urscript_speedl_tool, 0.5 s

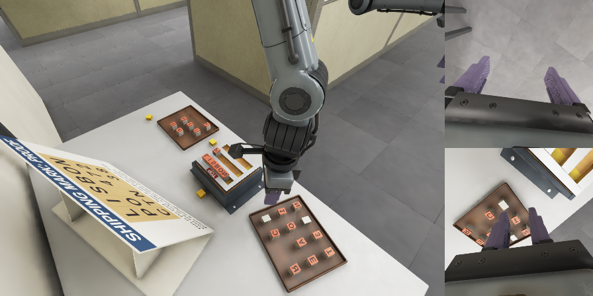R 106 466 272, 0 100 0, 5 0 100, 34. L 665 344 607, 0 100 0, 50 0 87, 94. Camera 561, -1 74 67, 100 2 0

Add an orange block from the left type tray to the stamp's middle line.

speedl(in_tool([-0.107, -0.098, 0.050, -0.01, -0.01, 1.79]), a=5) # right
rq_move(164) # right
speedl(in_tool([0.000, 0.000, 0.000, 0.00, 0.00, 0.00]), a=5) # left
rq_move(0) # left
